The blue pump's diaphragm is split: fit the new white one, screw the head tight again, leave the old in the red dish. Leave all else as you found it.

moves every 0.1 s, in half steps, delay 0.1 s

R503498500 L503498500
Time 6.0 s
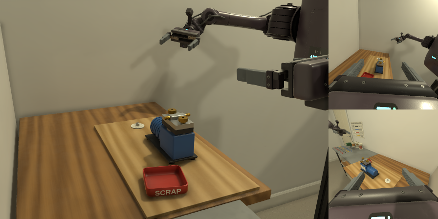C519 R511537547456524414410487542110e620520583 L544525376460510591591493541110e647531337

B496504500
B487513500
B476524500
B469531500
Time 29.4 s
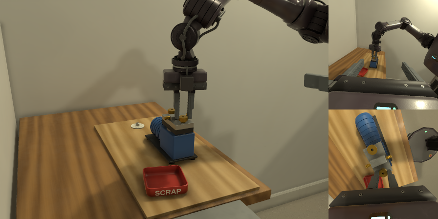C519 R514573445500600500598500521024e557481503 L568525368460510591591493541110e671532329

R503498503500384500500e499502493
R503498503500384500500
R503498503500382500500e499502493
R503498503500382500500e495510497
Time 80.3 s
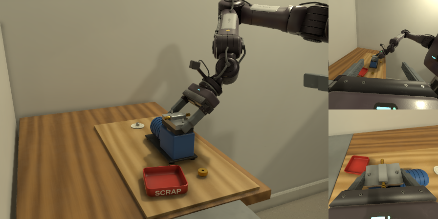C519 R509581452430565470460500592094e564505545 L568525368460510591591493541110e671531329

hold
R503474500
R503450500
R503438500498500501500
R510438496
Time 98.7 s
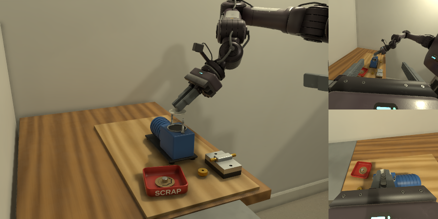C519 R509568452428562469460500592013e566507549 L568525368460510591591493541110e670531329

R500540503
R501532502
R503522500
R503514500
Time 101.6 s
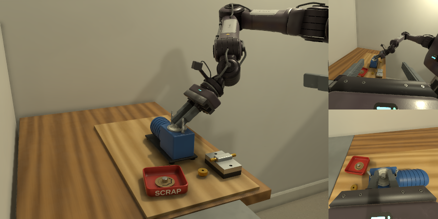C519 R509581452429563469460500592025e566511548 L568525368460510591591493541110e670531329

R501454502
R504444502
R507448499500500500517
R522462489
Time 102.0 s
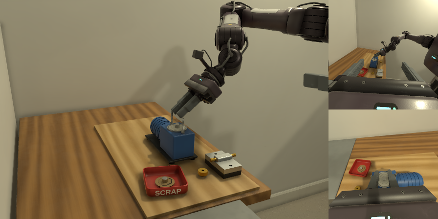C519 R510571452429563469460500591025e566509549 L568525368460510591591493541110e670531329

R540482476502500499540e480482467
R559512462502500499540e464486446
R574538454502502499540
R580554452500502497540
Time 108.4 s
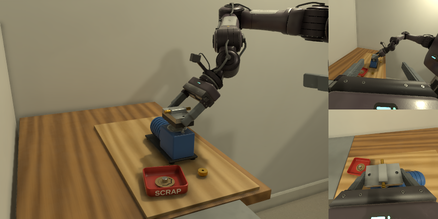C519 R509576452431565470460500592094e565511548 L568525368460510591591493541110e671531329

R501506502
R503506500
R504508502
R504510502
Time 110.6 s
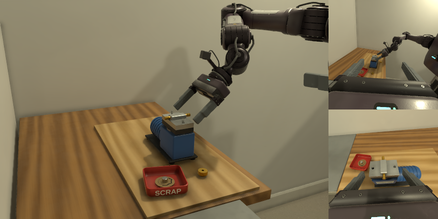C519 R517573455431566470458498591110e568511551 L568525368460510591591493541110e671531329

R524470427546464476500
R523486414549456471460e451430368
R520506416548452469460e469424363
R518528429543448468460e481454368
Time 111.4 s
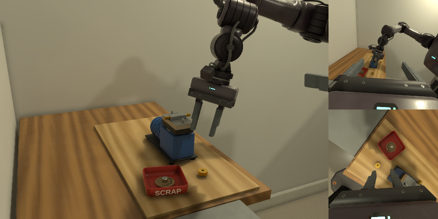C519 R525578426481598492408485535038e553491501 L568525368460510591591493541110e671531329

R507556496510470481500
R505544503507480486500
R504532505503490492500
R503522503500496497500
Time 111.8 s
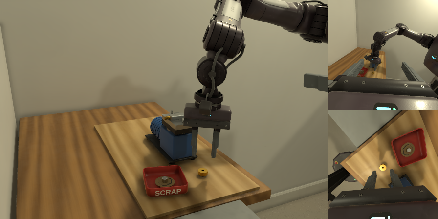C519 R527592424499600500401499512038e553497490 L568525368460510591591493541110e671532329

hold
hold
hold
hold
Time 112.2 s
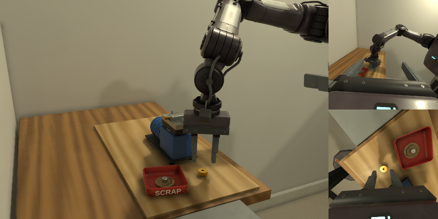C519 R527595424500600500400500510038e553499489 L568525368460510591591493541110e671532329

hold
R500516503
R498532504
R501536504
R500530503
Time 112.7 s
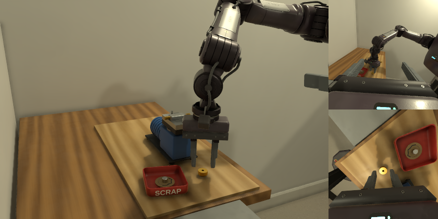C519 R526599424500600500400500510038e553501489 L568525368460510591591493541110e671532329

R501524502
R503516503500500500476
hold
R503502503
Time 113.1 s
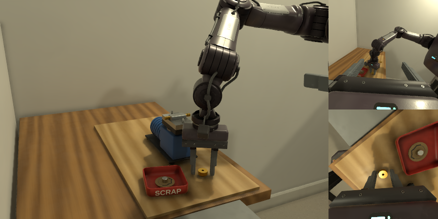C519 R526604424500600500400500510038e552504488 L568525368460510591591493541110e671532329

hold
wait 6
R501498504
hold
hold
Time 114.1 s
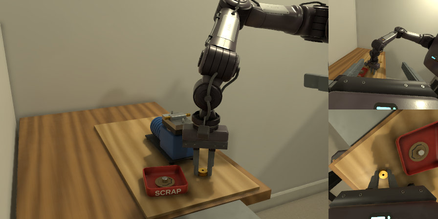C519 R527604424500600500400500510023e552504488 L568525368460510591591493541110e671532329

hold
R501472504500496500500
R500440506500492500500
R496412511500486500500
R494398521500482500500
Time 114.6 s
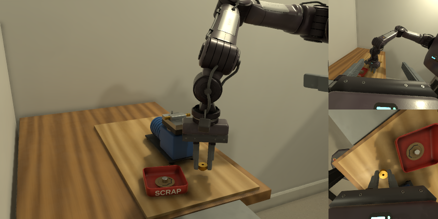C519 R526598425500600500400500507023e553500489 L568525368460510591591493541110e671532329

R486392533500478500500
R480396547500474500500
R469412564500472500500e517442535
R460430579502472499500e521442537
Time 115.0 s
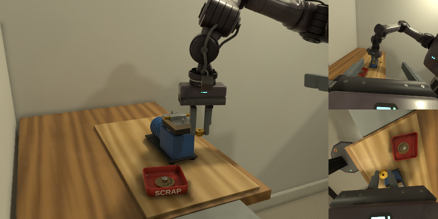C519 R523575431499600500401499490023e555487497 L568525368460510591591493541110e671532329

R455452592502474499500e517460541
R455474595500476500500e511480543
R458494586500480500500e505498536
R464506571500484500500
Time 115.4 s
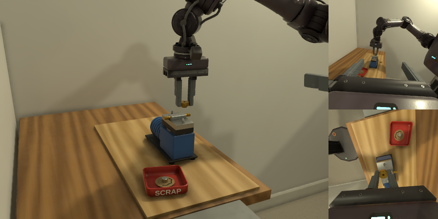C519 R514564450500600500405500470023e559478508 L568525368460510591591493541110e671531329

R475514554500490500500
R485514534500494500500
R491512521
R496508511501498502500
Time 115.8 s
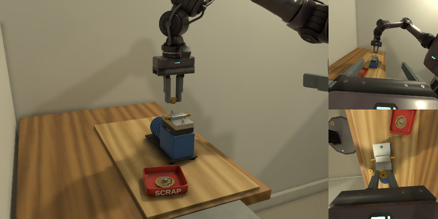C519 R507567462501600500408500462023e559479514 L568525368460510591591493541110e671532329

R501506507
R503504503
R503502503
hold
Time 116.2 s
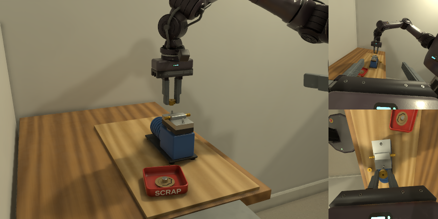C519 R506569463500600500408500461023e559480515 L568525368460510591591493541110e671532329

R501500502
R501500502
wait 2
R504500499
R503504495499500498500
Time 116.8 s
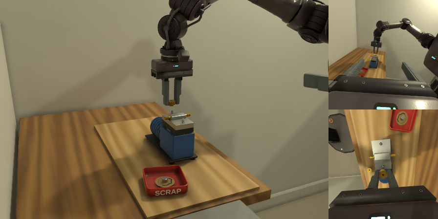C519 R506569463500600500408500461023e559480515 L568525368460510591591493541110e671532329

R505506493
R505506493
R505506496
R503508497
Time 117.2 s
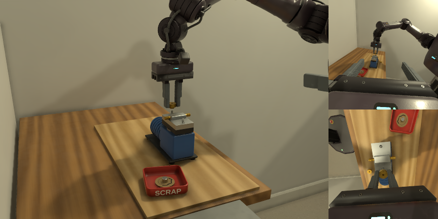C519 R507571461501600500408501461023e558481514 L568525368460510591591493541110e671532329

R503510500
R501510502
R501510502
R503510503
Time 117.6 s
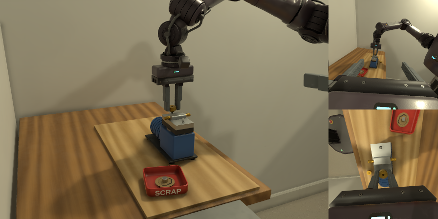C519 R507573461501600500408501461023e558482513 L568525368460510591591493541110e671532329

R503506503
hold
hold
R503500503500514500500
R501500504500536500500
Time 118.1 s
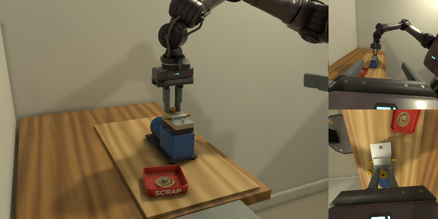C519 R507574461501600500408501461023e557483513 L568525368460510591591493541110e671532329

R501500504500568500500
R501500504501594502500
R501500504501606502500
R503500503500608500500
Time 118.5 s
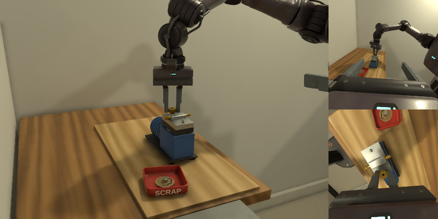C519 R507574461500600500400500508023e556486515 L568525368460510591591493541110e671532329

R503500503500608500500e495514497
R503500503500610500500e498504494
R503500503500610500500e499500493
R503500503500608500500e498502494
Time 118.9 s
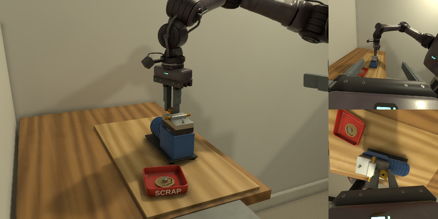C519 R507574461500600500439500579023e555488516 L568525368460510591591493541110e671531329

R503500503500608500500
R503500503500610500500e498502491
R503500503500610500500
R504500502500608500500e498500489
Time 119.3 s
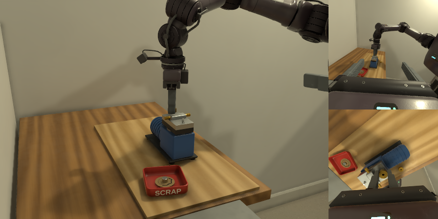C519 R507574461500600500517500598023e555489516 L568525368460510591591493541110e671531329

R504500502500608500500e498498489
R504500502500608500500e498498489
R503500500500610500500
R503500500500604500500e497502487
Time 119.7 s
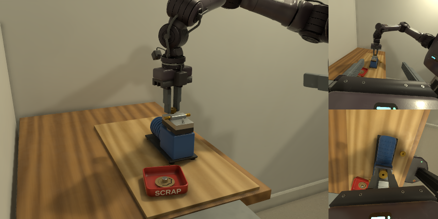C519 R507574461500600500584500554023e556488516 L568525368460510591591493541110e671531329

R501500502500578500500
R501500502500548500510
R501500502499524498508
hold
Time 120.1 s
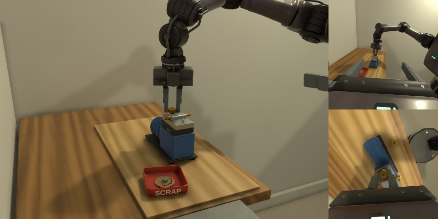C519 R507574461500600500600500497023e555489516 L568525368460510591591493541110e671531329

R501500502500500500500
hold
hold
hold
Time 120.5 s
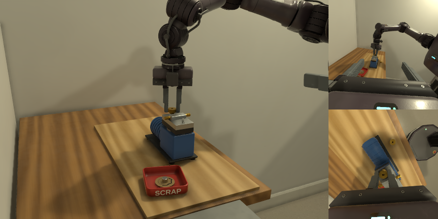C519 R507574461500600500600500494026e555489516 L568525368460510591591493541110e671531329

hold
hold
R504490502
R503486503500498500500
R501490502500484500500
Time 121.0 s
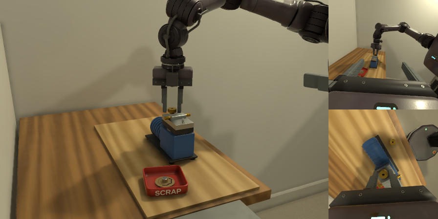C519 R507574461500600500600500494031e555489516 L568525368460510591591493541110e671531329

R501496502500466500500e502488487
R501498502500434500500
R501498502500404500500
R504500502500392500500
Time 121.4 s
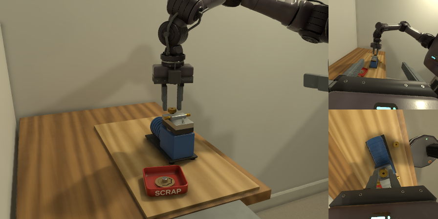C519 R507573461500600500597500523031e556486515 L568525368460510591591493541110e671531329

R503498503498388501500e507478486
R503498503500388500500
R501498502500388500500e501494489
R501500502500388500500e496504493
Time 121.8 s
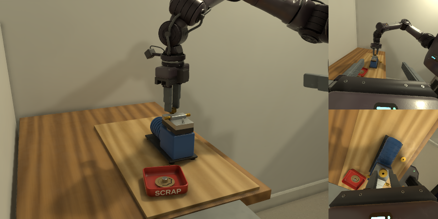C519 R507573461500600500548500588031e558482514 L568525368460510591591493541110e671531329

R501500502500390500500
R501500502500388500500e499502493
R503498503500388500500
R503498503500388500500e496508495
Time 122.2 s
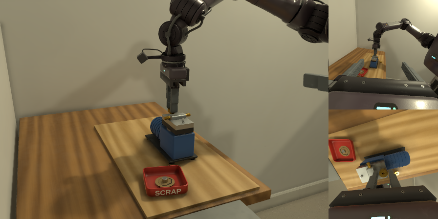C519 R507573461500600500465500594031e558482513 L568525368460510591591493541110e671531329

R501498502499390498500
R501500504499390498500e498504494
R501498502498388501500e498502494
R504500502500388500500e498504494
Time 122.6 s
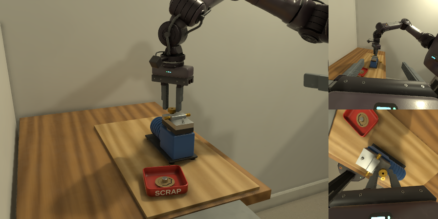C519 R507573461500600500407500536031e558482513 L568525368460510591591493541110e671531329

R503498503500394500488
R501498502500420500500e499500490
R501498502500454500500
R503500503500492500500
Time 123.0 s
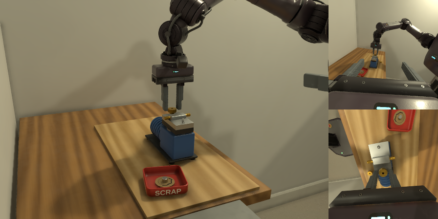C519 R507573461500600500407500462031e558481513 L568525368460510591591493541110e671531329

R503500503500528500500
R501500502500566500500
R501500502500596500500
R501500502498608501494
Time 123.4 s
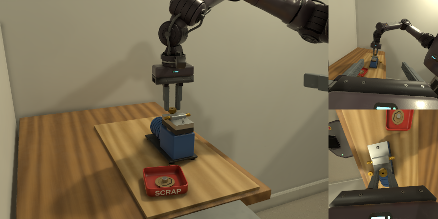C519 R507573461500600500402500480023e557483514 L568525368460510591591493541110e671531329

R501500502498610501500
R501500502500610500500
R501500502500610500500e496506493
R501500502500610500500
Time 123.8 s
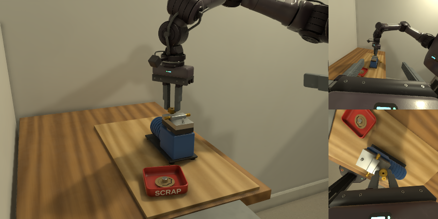C519 R507573461500600500419500559023e556488515 L568525368460510591591493541110e671531329

R501500502500610500500e498504494
R501500502500610500500e501496492
R501500502500610500500
R501500502500610500500e499502493
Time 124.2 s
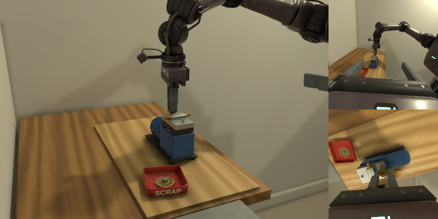C519 R507573461500600500490500599023e556487515 L568525368460510591591493541110e671531329

R501500502500610500500
R501500502501610502500e498498489
R501500502501610502500
R501500502500610500500e498498489
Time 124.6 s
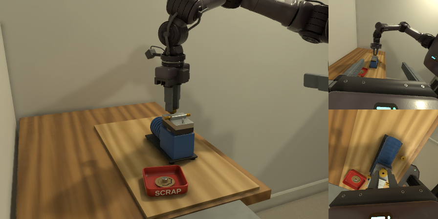C519 R507573461500600500567500574023e556488516 L568525368460510591591493541110e671531329

R503500503500610500500
R503500503500610500500e499500493
R503500503500610500500
R503500503500608500500e498500491
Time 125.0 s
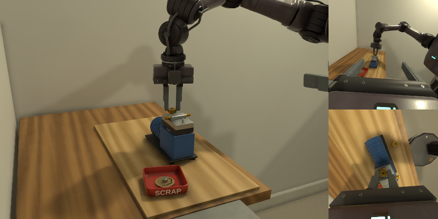C519 R507573461500600500600500499023e556488516 L568525368460510591591493541110e671531329

R503500503500610500500
R503500503500610500500e499498490
R503500503500606500510
R503500503500578500508
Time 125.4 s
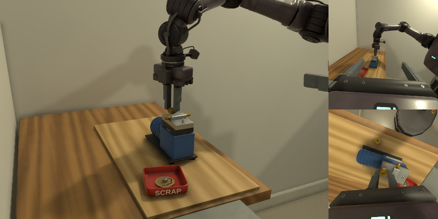C519 R507573461500600500566500425023e556488515 L568525368460510591591493541110e671531329

R503500503500548500500e498506494
R503500503500524500500
hold
R501498502
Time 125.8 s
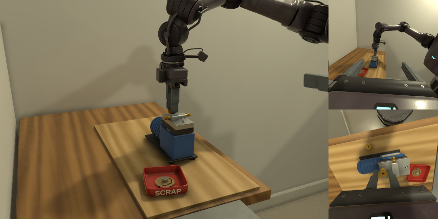C519 R507573461500600500530500405033e555488516 L568525368460510591591493541110e671532329

hold
hold
hold
R501498502500484500500
R501498502500464500500
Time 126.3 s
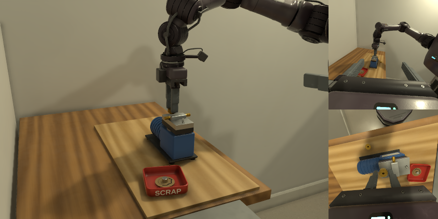C519 R507573461500600500531500405031e555488516 L568525368460510591591493541110e671532329

R501498502498434501500
R501498502498404501500e504482489
R503498503500392500500
R504498502500390500500
